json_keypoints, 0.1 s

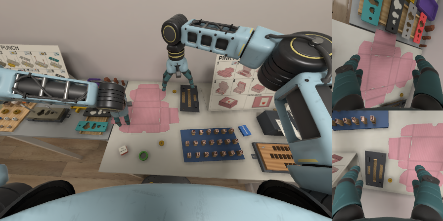R 522 -53 192, -5 -12 -99, -4 99 -11, 112, tips 19 -66 131, 19 66 131, -19 66 131, -19 -66 131. L 420 202 134, 42 24 -87, 87 17 47, 112, tips 19 66 131, 19 -66 131, -19 -66 131, -19 66 131. Base. Head 0 56. Camera 126 1 566, 56 0 -83, 0 -100 0
{"right": {"points": [527.9, -39.2, 311.2, 524.8, -118.4, 199.6, 519.8, 12.3, 184.7], "thumb": [18.6, -65.9, 131.1], "index": [18.6, 65.7, 131.2], "middle": [-18.6, 65.7, 131.2], "ring": [-18.6, -65.7, 131.2]}, "left": {"points": [369.6, 173.0, 239.4, 477.2, 213.4, 165.0, 362.9, 190.4, 103.8], "thumb": [18.6, 66.1, 131.1], "index": [18.6, -66.0, 131.1], "middle": [-18.6, -66.0, 131.1], "ring": [-18.6, 66.1, 131.0]}, "base": [0.0, 0.0, 0.000], "head": [-0.001, 0.976]}

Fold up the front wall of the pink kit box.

{"right": {"points": [499.5, 2.8, 264.3, 499.9, -66.3, 146.2, 497.1, 65.3, 142.6]}, "left": {"points": [369.4, 172.8, 239.5, 477.0, 213.3, 165.2, 362.8, 190.3, 103.9], "index": [18.6, -66.1, 131.0], "middle": [-18.6, -66.1, 131.0]}, "base": [-0.2, 0.0, 0.000], "head": [-0.001, 0.974]}
